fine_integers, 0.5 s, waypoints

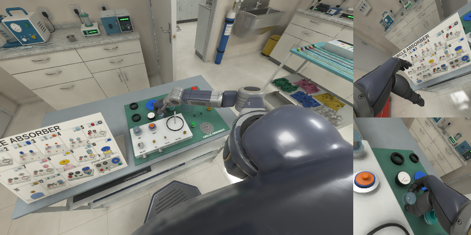R 545 -185 31, 0 0 -100, 91 40 0, 32, tips 15 20 124, 24 68 126, 6 66 126, -10 41 66, -22 39 59. L 319 370 309, 0 0 -100, -100 0 0, 96, tips 15 12 123, 21 -106 124, 4 -106 125, -13 -107 122, -28 -104 102. Base. Head -30 54. Camera 96 -36 630, 51 -30 -81, -50 -86 0
54548,-18467,3086,-17120,-26306,29,3209,1524,2016,12444,2396,6836,12563,592,6615,12592,-999,4058,6555,-2172,3941,5938,31926,37015,30919,22192,-22183,-4,9600,1503,1200,12308,2110,-10567,12423,400,-10621,12530,-1255,-10690,12154,-2815,-10437,10222,0,0,0,-5280,9410

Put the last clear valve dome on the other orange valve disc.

54198,-18118,5945,-17045,-26459,41,1500,1565,3136,12323,2288,6200,12465,594,6317,12418,-996,4057,6081,-2054,3941,5597,31921,37020,30922,22199,-22189,4,9600,1503,1200,12308,2110,-10567,12423,400,-10621,12530,-1255,-10690,12154,-2815,-10437,10222,-10,-8,1,-5277,9410
